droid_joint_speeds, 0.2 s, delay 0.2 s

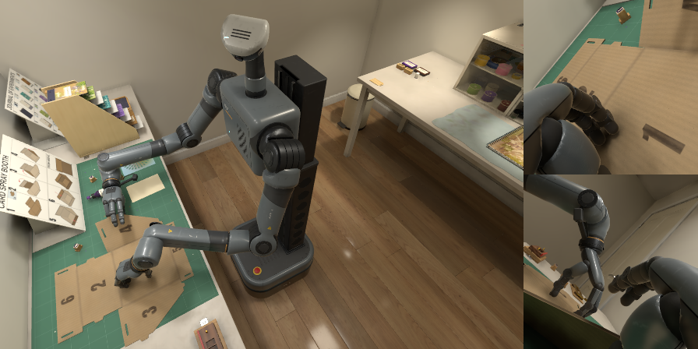R joints 30 14 1 66 96 -81 -90, 613 -72 872, 17 71 -69, -1 70 72, 96, tips 17 -12 122, 29 105 123, 6 102 125, -13 41 66. L joints 18 19 -21 95 22 -67 3, 610 154 819, -1 1 -100, -91 41 1, 52, tips 17 -13 124, 27 -82 125, 6 -81 125, -16 -81 121. Torso joints 670. Base. Camera 380 702 1786, -29 -59 -75, -89 46 -2

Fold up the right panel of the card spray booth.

[-0.01, 0.00, 0.00, 0.02, 0.00, 0.00, 0.01, 0.03, -0.001, 0.029, 0.010, -0.004, -0.029, 0.008, 0.000, -0.017, -0.001, 0.000, 0.000, 0.000, 0.00, 0.03, 0.03, 0.11, 0.03, -0.10, 0.01, 0.50, 0.000, 0.000, 0.000, 0.000, 0.000, 0.000, 0.000, 0.000, 0.000, 0.000, 0.000, 0.000, 0.000, 0.000, 0.000, 0.00]
